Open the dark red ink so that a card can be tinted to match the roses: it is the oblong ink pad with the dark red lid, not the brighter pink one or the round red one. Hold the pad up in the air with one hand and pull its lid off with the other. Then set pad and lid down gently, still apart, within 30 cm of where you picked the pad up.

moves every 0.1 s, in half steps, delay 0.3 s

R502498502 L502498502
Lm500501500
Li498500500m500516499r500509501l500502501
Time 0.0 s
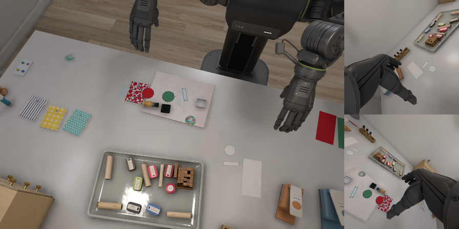C566 R481629369500600500470500404081t513490603i518589604m503590605r489590602l476588586e478607463 L569643315500600500530500596081t513510603i518411604m503410605r489410602l476412586e644606372

Li497500500m500537488r500536496l502520506
Li496500500m501547468r502554473l505545497
Li497500500m502536463r502544457l506552473
Lm501516473r502521462l504533460
Li499500500m501504488l502511468
Lm500501494l500500488
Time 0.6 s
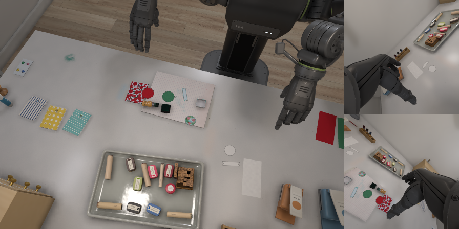C566 R481629369500600500470500404081t513490603i518589604m503590605r489590602l476588586e478607463 L569643315500600500530500596063t513510603i514411604m504459577r491463578l481457583e644606372

Lm500500496r500500498l501500498
Rm500499500 Lm500500497r500500498l500500498
Ri498500500m500484499r500491501l500498501 Ll500500498
Ri496500500m500463488r500464495l502480506 Lr500500498
Ri496500500m501453468r502446473l505455497 Ll500499499
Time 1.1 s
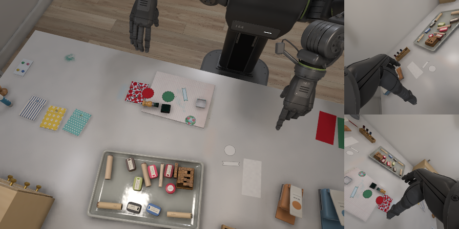C566 R481629369500600500470500404081t513490603i518589604m503589605r489590602l476588586e478607463 L569643315500600500530500596061t513511603i513411604m505463563r491467558l482468552e644606372

Ri497500500m502464463r502456456l506448473
Rm501484473l503467461 Lr500499499
Rm501496488l502489470
Rm500499494l500500486
Rm500500496r500501496l501500495
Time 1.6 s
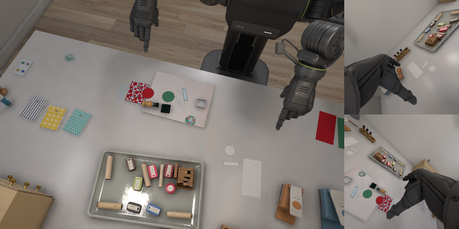C566 R481629369500600500470500404061t513490603i513589604m505537569r491533564l482532565e478607463 L569643315500600500530500596061t513511603i513411604m505463562r491467556l482467550e644606372

R500498502l500501497
R494498503498496502500r500501497l500500499
R485496506494492505500l500500499
R473494509489484509500e488516519
R461494510485478512500e485522528
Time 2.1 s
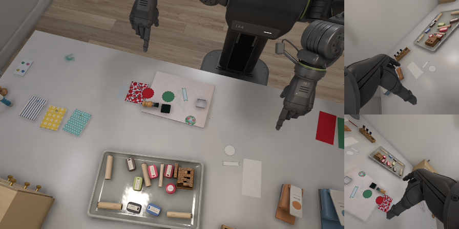C566 R480629369500600500472500404061t513489603i513589604m505537563r491534556l482533550e478608463 L569643315500600500530500596061t513511603i513411604m505463562r492466556l482467550e644606372

R449494514480472518500e480532534
R437496515476468523500e472544539
R414504522470472523500e465562546
R388518529468480516500e457586551
R371542531465488510500e451614548
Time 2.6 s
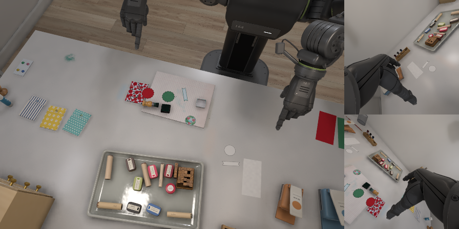C566 R470628371491599487489486402061t513489603i513589604m505537563r491534556l482533550e474614469 L569643315500600500530500596061t513511603i513411604m505463562r492466556l482467550e644606372

R372566522463490508500e451630534
R385590501463488510500e453650513
R414608471463482514500e458658485
R450620433464478518500e467664455
R494628394467474514500e479658422
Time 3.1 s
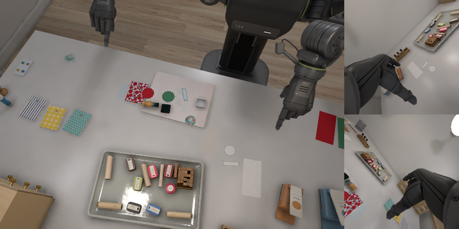C566 R443638374485590459504459409061t513489603i513589604m505537563r491534556l482533550e463640478 L569642315500600500530500596061t513511603i513411604m505463562r492466556l482467550e644606372

R549638362479474496500e494648388
R614638330494470479500e508628352
R662622311505468471500e525598326
R643598303516480478500e541556308
R601572304525498491500e556510301
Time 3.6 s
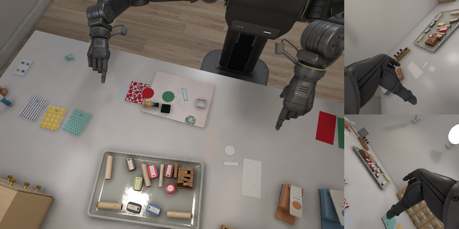C566 R448671345498580440521441422061t513489603i513589604m505537563r491534556l482533550e459674460 L569643315500600500530500596061t513511603i513411604m505463562r492466556l482467550e644606372

R570546311531510507500e569464303
R563514326533518523500e582426316
R560472348530522539500e598400334
R549426376524528552500e607376357
R534382408517532561500e616364386
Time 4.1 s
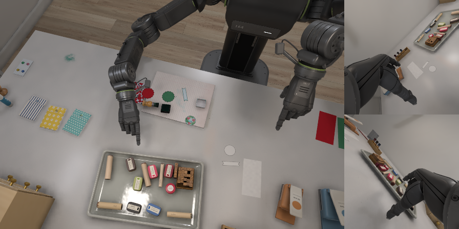C566 R470684303498590457521459411061t513489603i513589604m505537563r491534556l482533550e472675417 L569643315500600500530500596061t513511603i513411604m505463562r492466556l482467550e644606372

R515340438508538568500e621358414
R514336466503538562500e620374438
R538412482507530542500e604422456
R563508489514520517500e581474465
R571570490518514500500e567506470
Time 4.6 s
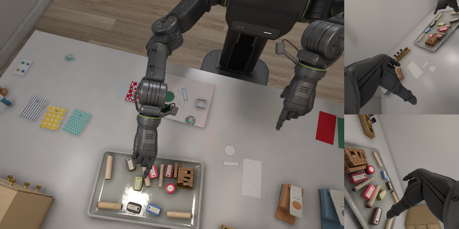C566 R475660286454584472515476404061t513489603i513589604m505537563r491534556l482533550e497647392 L569642315500600500530500596061t513511603i513411604m505463562r492466556l482467550e644606372

R566580495517512494500e558514477
R554566500513510494500e548516481
R543550505510508497500e533512486
R531536507508506497500
R521522506
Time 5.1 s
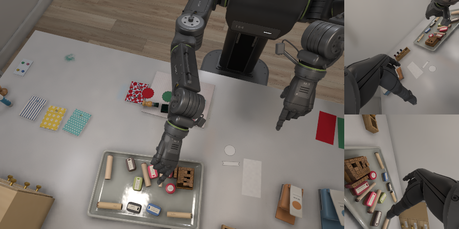C566 R489668284446583487505488401061t513489603i513589604m505537563r491534556l482533550e512644386 L569643314500600500530500596061t513511603i513411604m505463562r492466556l482467550e644606372

R509510507
R505504506
hold
hold
hold
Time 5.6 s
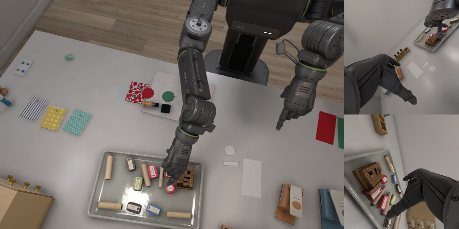C566 R493673284447584491502491400061t513489603i513589604m505537563r491534556l482533550e514646385 L570643315500600500530500596061t513511603i513411604m505463562r492466556l482467550e644606372

hold
R501504506t500501500i500499500 Lt500499500i500501500
R501508506t500506501i500494501 Lt500494501i500506501
R500512504t500512501i500489501 Lt500488501i500511501
R500514504t500515501i500485501 Lt500485501i500515501
R500516504t500507501i500493501 Lt500487500i500514500
R501518506t501521499i501478499m500500498r500500498l500501499 Lt500488500i500511500
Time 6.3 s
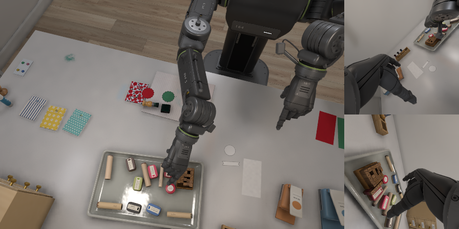C566 R493674284447584491502491400055t513493604i513585605m505537563r491534556l482533550e513646386 L570643315500600500530500596055t513507604i513415605m505463562r492466556l482467550e644606372

R501518506t500503500i500497500m500499500r501500500l501500500 Lt500488500i500512500m500500499r500500499
R500516504t501515499i501487499m500500499r500500499l501500500 Lt500497500i500502500m500501500
R500516504t499494500i499508500m500500501r500500501 Lt500492499i500508499m500501500
R500514504 Lt500501500i500498500m500500501
R500514504
